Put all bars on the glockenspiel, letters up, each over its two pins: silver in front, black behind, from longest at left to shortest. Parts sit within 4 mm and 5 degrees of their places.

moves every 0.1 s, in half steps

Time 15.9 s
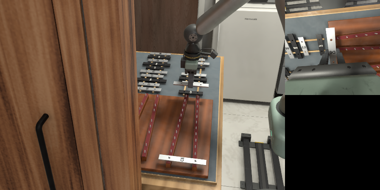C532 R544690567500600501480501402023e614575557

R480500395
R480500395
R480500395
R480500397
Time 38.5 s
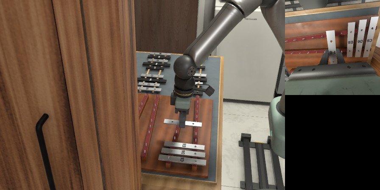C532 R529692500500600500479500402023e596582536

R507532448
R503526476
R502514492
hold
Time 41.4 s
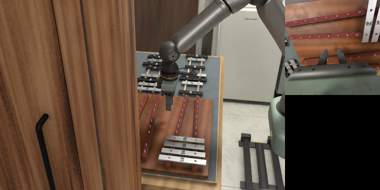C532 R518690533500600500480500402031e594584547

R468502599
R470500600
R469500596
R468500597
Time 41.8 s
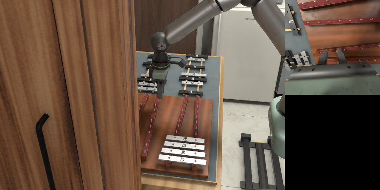C532 R512690552500600500480500402031e591589557

R468502599
R468500597
R468500597
R468502597
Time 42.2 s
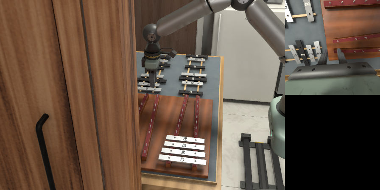C532 R503690577501600500479500402031e586595566

R471514594
R473536586
R480550565
R488552536
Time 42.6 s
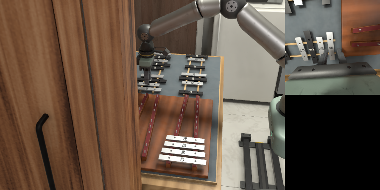C532 R498699593501600500480500402031e581606574

R495540513
R497524503
R498510500
R500502498500500502500
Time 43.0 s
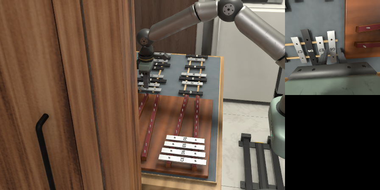C532 R498703594500600500480500402031e579609576

hold
hold
hold
R500508500
R500518500
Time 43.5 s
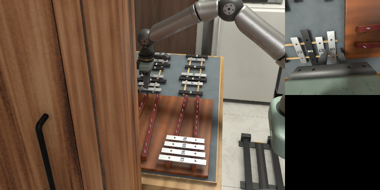C532 R498704594500600500480500402031e579609576

R500524500
R500524500
R502518500
R500510500
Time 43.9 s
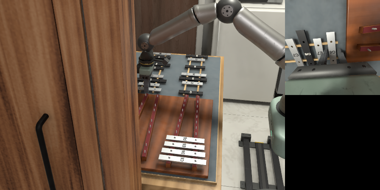C532 R498709594500600500480500402031e578611576

hold
hold
R500500500500500500497
hold
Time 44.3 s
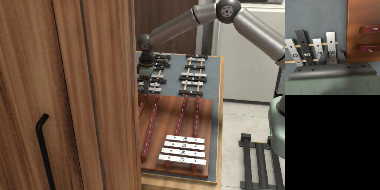C532 R498709594500600500480500402028e577611576

R500500500500500500497
hold
R500500500500500500497
hold
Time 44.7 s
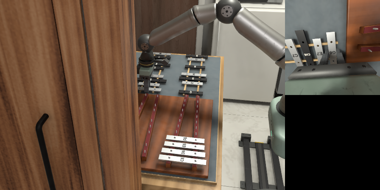C532 R498709594500600500480500402023e577611576

R500500500500500500497
hold
R500498500
R500488500
R502474500
R502452498
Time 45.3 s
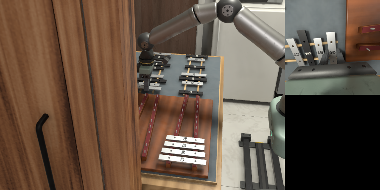C532 R498708594500600500480500402023e578610576

R504436491e520472494
R512428466e526458483
R522436437e532446468
R531462413e531446460
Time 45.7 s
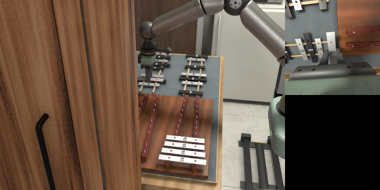C532 R501692586500600500480500402023e584601572

R536488403e527452459
R536498401
R536500399
R538500400
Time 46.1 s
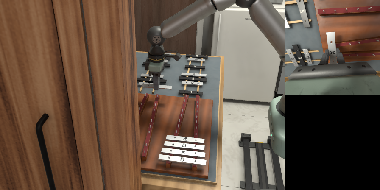C532 R509690564500600500480500402023e590591562

R538500400
R536500399
R536500399
R536498399
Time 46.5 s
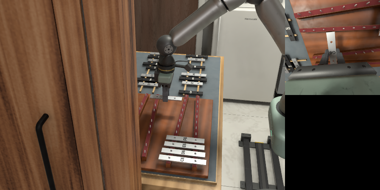C532 R517691542500600500480500402023e594585552

R536498399
R536500399
R536502399
R536506401
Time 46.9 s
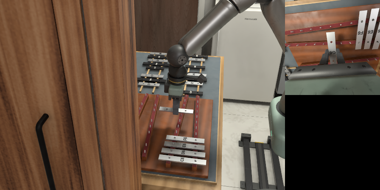C532 R526691519500600500479500402023e597582543

R535512405
R528522426
R519532451
R509526475
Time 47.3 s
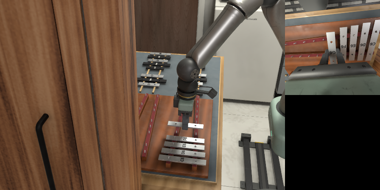C532 R532695503500600500479500402023e596582536

R502514492
hold
hold
hold
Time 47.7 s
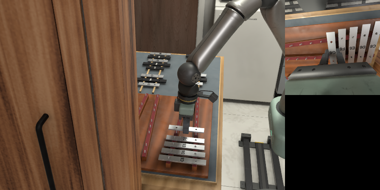C532 R532697502500600500480500402023e595583535

R502506500e494504507
R502514502500500498500
R500518502
R500518500
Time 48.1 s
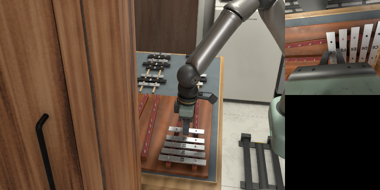C532 R533700502501600500479500402023e594584536

R500516500
R500510500
R500504498
hold
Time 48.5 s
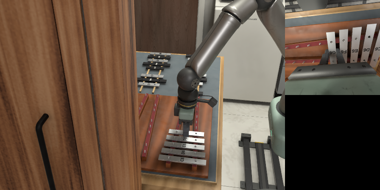C532 R533702502501600500480500402023e592585536

hold
hold
R500500500500500500503
hold
R500494500
